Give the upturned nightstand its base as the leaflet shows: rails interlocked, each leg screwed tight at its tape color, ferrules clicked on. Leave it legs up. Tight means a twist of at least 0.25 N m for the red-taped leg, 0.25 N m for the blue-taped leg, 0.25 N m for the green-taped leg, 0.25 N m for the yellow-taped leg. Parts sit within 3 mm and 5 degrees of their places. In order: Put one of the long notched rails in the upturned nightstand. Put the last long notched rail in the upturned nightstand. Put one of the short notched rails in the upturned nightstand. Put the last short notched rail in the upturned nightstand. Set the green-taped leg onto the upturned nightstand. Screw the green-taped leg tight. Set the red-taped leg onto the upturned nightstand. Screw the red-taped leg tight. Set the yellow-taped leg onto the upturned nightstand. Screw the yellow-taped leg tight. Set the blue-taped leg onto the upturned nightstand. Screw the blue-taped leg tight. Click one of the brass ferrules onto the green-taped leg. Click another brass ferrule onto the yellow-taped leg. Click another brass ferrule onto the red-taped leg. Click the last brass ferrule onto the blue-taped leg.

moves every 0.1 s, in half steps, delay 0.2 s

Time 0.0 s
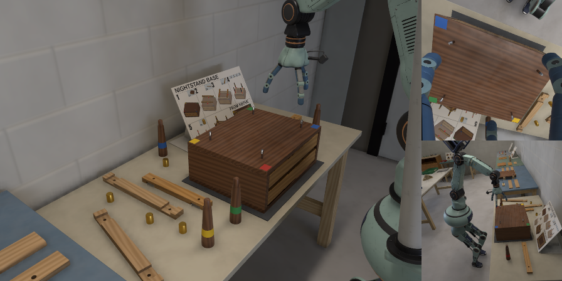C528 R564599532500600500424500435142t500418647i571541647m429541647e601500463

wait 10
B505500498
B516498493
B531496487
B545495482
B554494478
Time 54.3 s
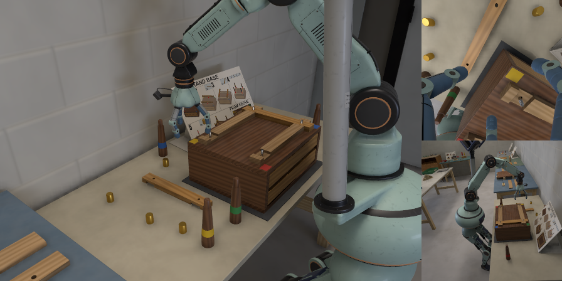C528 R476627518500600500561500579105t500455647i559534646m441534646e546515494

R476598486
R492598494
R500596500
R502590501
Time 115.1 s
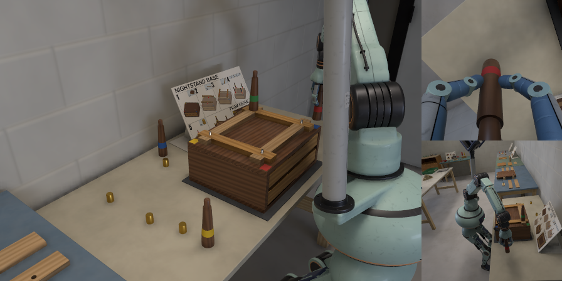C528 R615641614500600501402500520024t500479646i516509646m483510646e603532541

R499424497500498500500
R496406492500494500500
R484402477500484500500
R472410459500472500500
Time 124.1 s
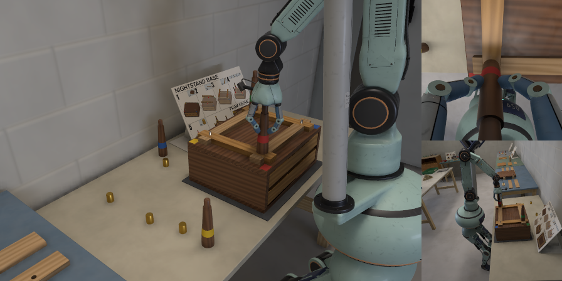C528 R539617501498600502596502527023t500480645i516509646m483510645e595492475

R501502498500526500500
hold
R501502498500500500500
Rt500526485i467482474m531480476
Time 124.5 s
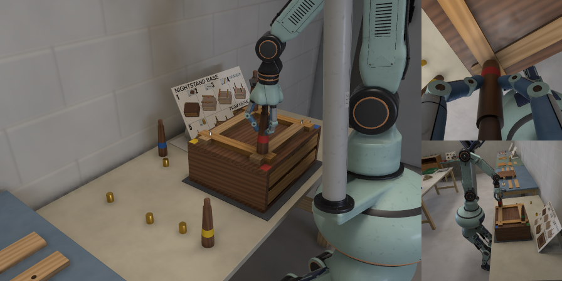C528 R539617500498600503599502485023t500479645i516509646m483510645e595492475

Rt500509496i487493493m512492494
R501502498500496500500t500499500i501500500m499500500
R500502500500490500500t500497500i502502500m498502500
R500504500500478500500t500496500i504503500m496503500
R500502500498440499500t500494500i508505500m494504500
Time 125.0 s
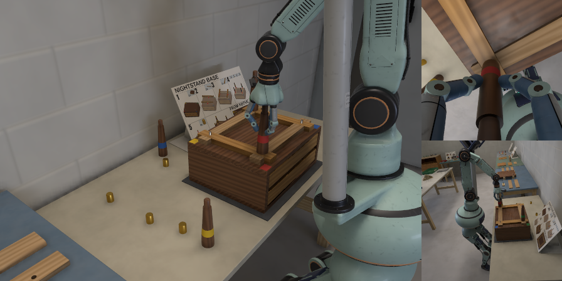C528 R539617500498600503599502487026t500477646i517509646m482510646e596492475

R498500499498400499500t500493501m494503501
R497498501498382499500t500497501m496502501
R499498502499380497500i502501501
R500498500499378497500
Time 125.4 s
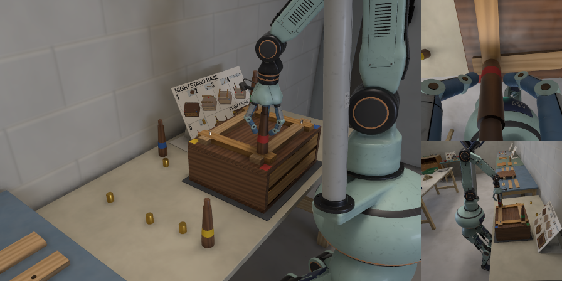C528 R539617500498600502592501538041t500470646i524514646m476514646e595492475

R498500499501378498500t500501500
R498500499501380498500
R501500498499380497500
R501500498499378497500
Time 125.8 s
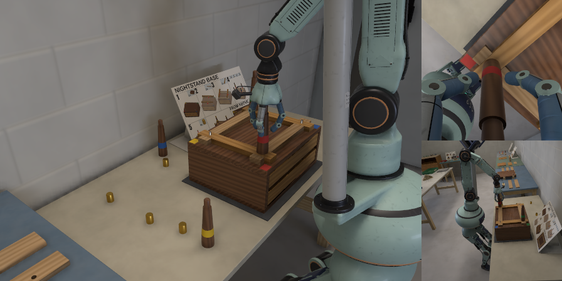C528 R538617500499600501527499596042t500471647i525515647m475514646e595492475

R500500500500380500500
R500500500500380500500
R502500501500378500500
R500500500500378500500
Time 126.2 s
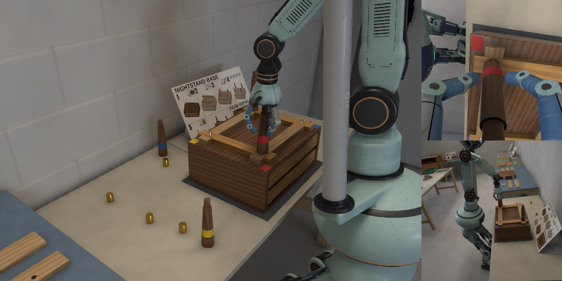C528 R538617500499600501442499582042t500471647i525515647m475514646e594492475

R500500500500380500500
R500500500501378498500
R500500500501380498500
R500500500500382500500
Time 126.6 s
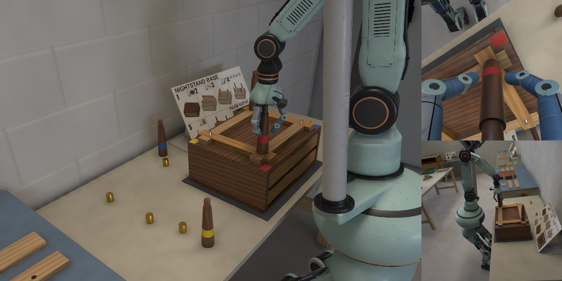C528 R539617500499600500400499504042t500471647i525515647m475514646e595492475

R499500502500382500500
R499500502500380500500
R500500500500380500500
R500500500500378500500
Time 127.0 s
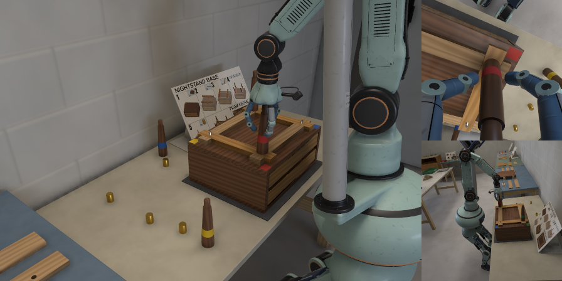C528 R538617500499600500434499425042t500471647i525515647m475514646e595492475

R500500500500380500500
R500500500500380500500
R500500500502380501500
R500500500502378501500
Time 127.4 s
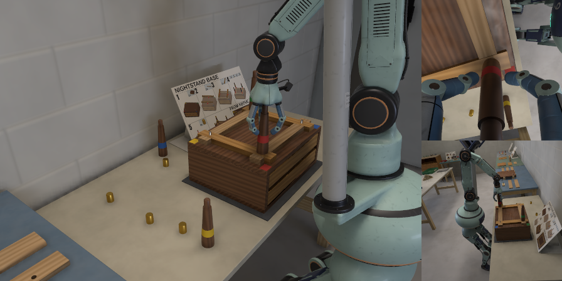C528 R538617500499600499517500402042t500471647i525515647m475514646e594492475

R499500497501390498500
R498500499501432498500
R498500499500474500500
R500500500
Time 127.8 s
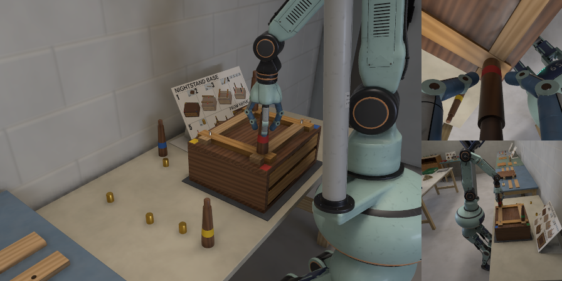C528 R538617500500600500584500446042t500471647i525515647m475514646e594492475

hold
Rt500505500i495497500m504498500
hold
Rt500505500i495497499m504498500
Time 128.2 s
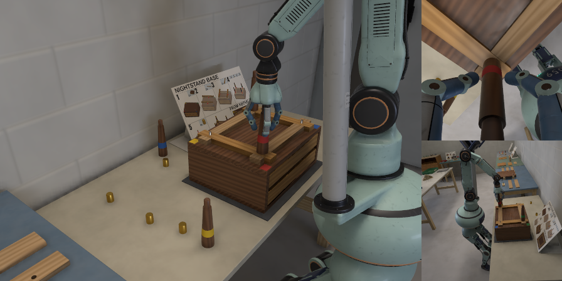C528 R538617500500600500587500451041t500471647i525515647m475514646e594492475

R500500500500502500500t500505500i495497499m504498500
Rt500505500i495497500m504498500
R502500501500502500500t500505500i498499500m504497500
R502500501500504500500t500500499i501500500m504497500
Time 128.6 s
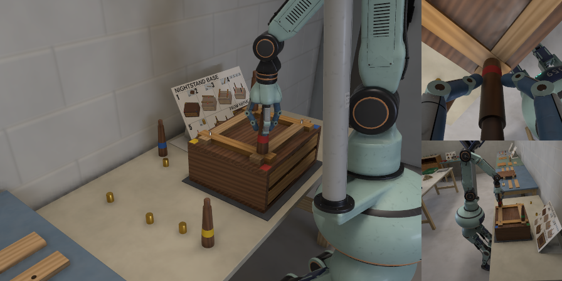C528 R538617500500600500587500450030t500478647i520512647m480512646e594492475

R500500500500516500500t500508497i491494496m507495497
R500500500500532500500t500521489i474485484m523487485
R502500501500566500500t500529484i466481475m531482476
R502500501500600500500i467482476
